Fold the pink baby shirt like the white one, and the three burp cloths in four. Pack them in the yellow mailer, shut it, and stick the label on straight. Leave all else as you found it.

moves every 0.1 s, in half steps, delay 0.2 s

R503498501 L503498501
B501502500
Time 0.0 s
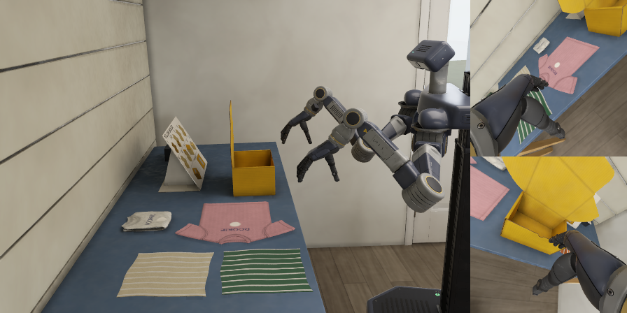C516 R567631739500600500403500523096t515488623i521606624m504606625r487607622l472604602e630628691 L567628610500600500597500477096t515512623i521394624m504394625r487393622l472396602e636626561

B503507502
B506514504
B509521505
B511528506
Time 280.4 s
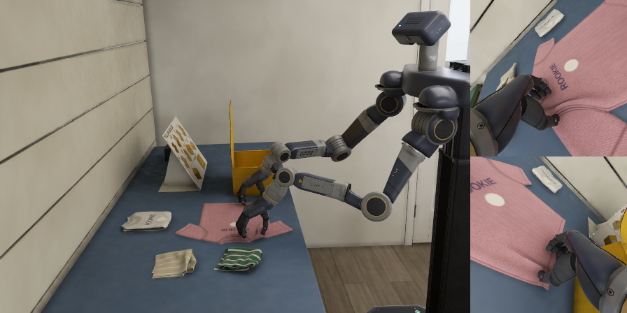C516 R513678680498600500400498502044t516520624i521578625m504582625r487580622l473581609e609635719 L511677614498600500600502498045t516480623i521422625m504417625r487420622l472419609e607642576

R498502501t500504500i500495500m500495500r500493500l500494500 L498502501i500505500m500506500r500506500l500506500
R497502499t500501500m500496500r500495500l500495500 L498502501t500498500r500505500l500505500
R497502499t500498501i500499500m500498500r500498500l500498500 L497502499t500502501i500501500r500502500l500502500
R498502501t500496501i500501500m500498500r500501500l500501500 L497502499501500502500t499507502i500498501m500502501r500498500l500498500
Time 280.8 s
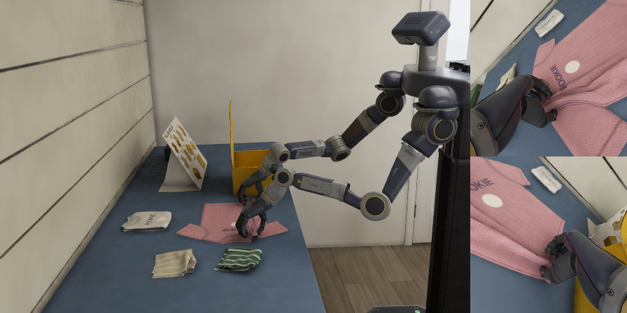C516 R512678680497600500400497502032t516527623i521571625m504575625r487572622l473574609e608635719 L511678614498600500600502498031t516473623i521429625m504424625r488428622l472426609e606642576

R496502501t499494501i500502500r500503500l500502500 L496502499t499508502
Rt499494501l500502500e493492504 Lt499508501m499502500
R498502501t499494501 L499504498t499507501i500499500m499501500
Lt499506501
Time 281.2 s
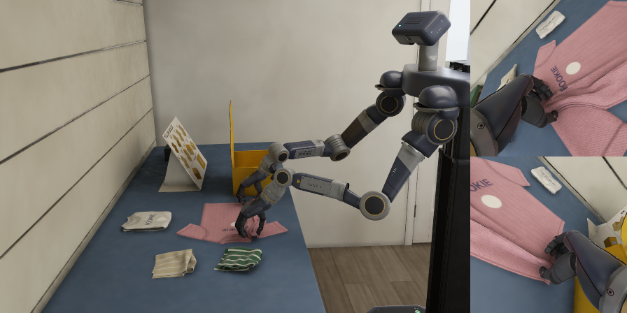C516 R511678680497600500400497502035t515523624i521573625m504574625r487574622l473575609e607634719 L509677614496600500600504498036t515478624i521427626m504426626r487426622l472424609e606642576

Rt499495500 Lt499505501
Rt499496500
R504504499 Lt500504500
hold
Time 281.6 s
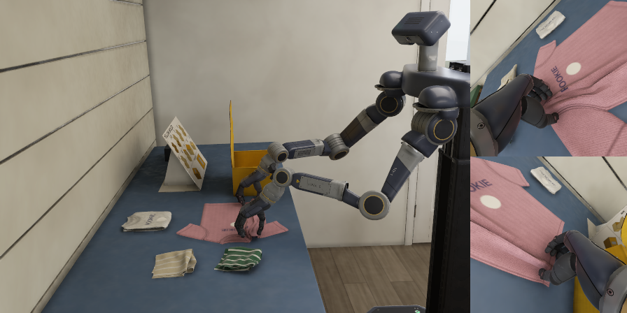C516 R511677681497600500400497503038t515520624i521573625m504573625r487574622l473576609e607634720 L509677614497600500600503498039t515481625i521426626m504427626r487426622l472424609e606641576

Lt500503500
Rt500501500i500498500m500498500r500498500l500498500 Lt500500499i500501500r500503500l500503500
R502504499t501504500m500499500r500494500l500495500 L502504499t501494499i500504499m500502499r500507500l500507500
R500504500501500502500t501509499i500496500m500498500 L500504500t501488498i500506499m501503499
R498504501t501514498i500495499m500498500l500496500 L497504499t501485498i500507499m501504499e494494494
R498504501t501512498i500495499m500497500r500497500l500497500 L496502499r500502500
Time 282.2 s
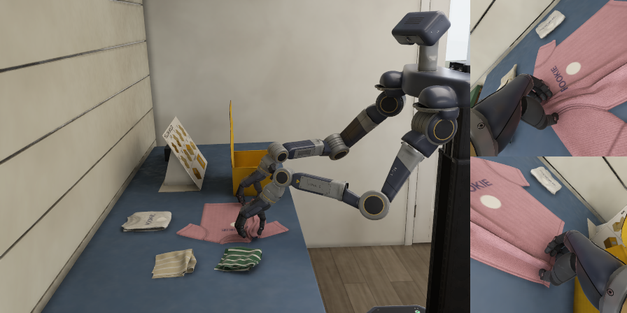C516 R511678680497600500400497503034t515522624i521571625m504572625r487570622l473572609e607634719 L509677614497600500600503498033t515477624i521430625m504428625r487431622l472430609e605641576

R496502501t500509498i500495499m500496499r500497500l500497500 L496502499501500502500t500493499i500504499m500504500r500503500l500502500
R496502501t500505499i500496500m500496500r500496500l500497500 L497502499t500495499i500504499m500504500r500503500l500503500
R498500501501500502500t500504500i500496500m500497500l500497500 L497500499t500496499i500504499r500504500l500504500
R498500501t500503500m500498500r500497500l500497500 L497500499m500503500
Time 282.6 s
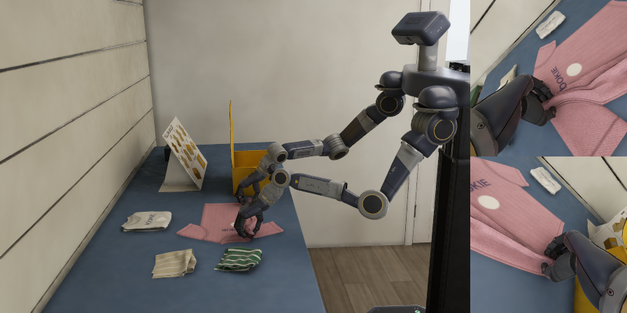C516 R509678681497600500400497502016t516535622i521565624m504567624r487566622l472568609e606633719 L508678614496600500600504498016t516466622i521435624m504433624r488435622l472432609e605641575

R497500499t500503500i500496500m500497500r500497500l500496500 L497500499501500502500t500497500i500503500r500503500l501503500
R497500499501500502500t500503499i500496499m500497500r500497500 L497500499m500502500
R498500501t500503499m500497500r500497500l500497500 L497500499499500503500t500497500i500502500r500502500l500502500
R498500501499500503500t500504499i500497499m500497500r500497500l500497500 L496500499t500497499i500503500m500502500r500502500l500503500
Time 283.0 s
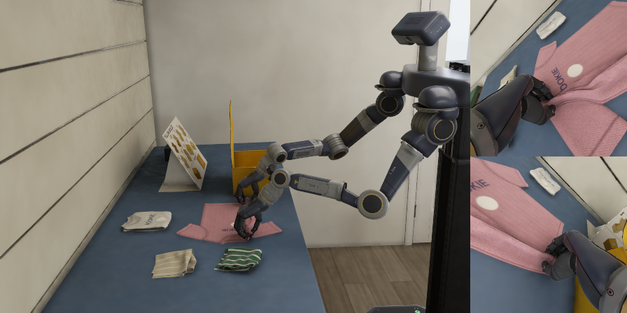C516 R509678680495600500400495503009t516538622i521560624m504564624r487562622l472564609e606633719 L507678614495600501600505498009t516463622i521439624m504437624r488438622l473436609e604640576

R496500501 L496500499501500502500t500497499r500502500
R496500501501500502500 L498500501501500502500m500502500r500502500
R497500499501500504500i500498500m500499500r500499500l500499500 L500500500499500504500t500497500i499502500r500502500l500501500
Rt500502500r500499500l500499500 Ll500501500
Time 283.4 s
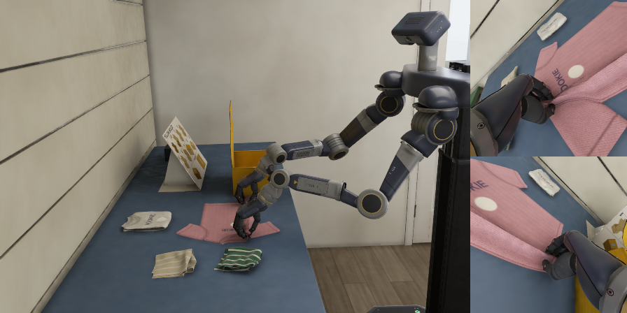C516 R508678681494600500400494502004t516540621i521559623m504561624r487559622l472561609e606633719 L506678614494600500600506498006t516461621i521441624m505439624r488441622l473439609e604640576

Rt500503500i500497500m500499500 Li500503499m500501500r500502500l500502500
Rm500499500r500498500l500499500 Lt500496499m500502500r500502500l500502500
Rt500504499m500498500l500498500 Li500504499l500502500
Ri499496499m500498500r500498500 Lm500502500
Rt500504499m500498500l500498500 Lt500496499r500501500
